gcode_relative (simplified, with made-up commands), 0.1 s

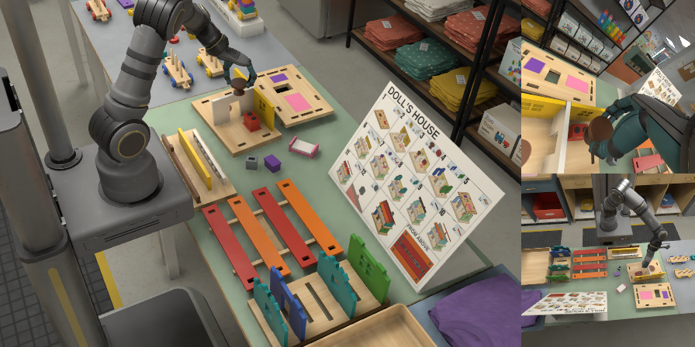R 440 219 170, 0 -1 -100, 81 -58 0, 40, tips 13 11 104, 20 63 106, 5 64 106. Base. Camera -93 -981 1103, 32 64 -70, 90 -45 0

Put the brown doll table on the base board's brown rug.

G91 G1 X-3.0 Y19.6 Z-9.9 A0.2 B0.0 C1.9 S25.1
